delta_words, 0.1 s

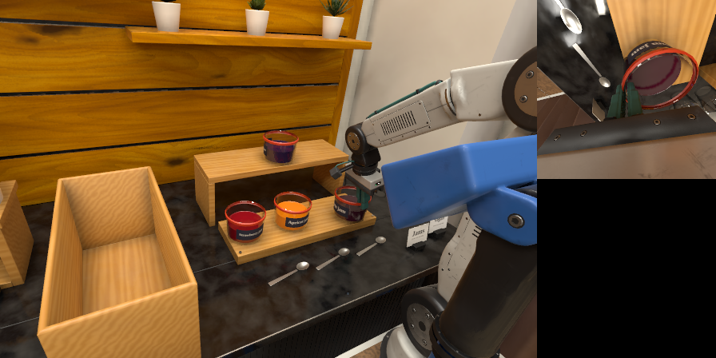R 318 481 766, 21 97 9, -42 0 91, 6. Camera 586, 4 48 88, 100 -7 0

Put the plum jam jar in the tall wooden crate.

R left 1 up 35 tipaway 0 close 6
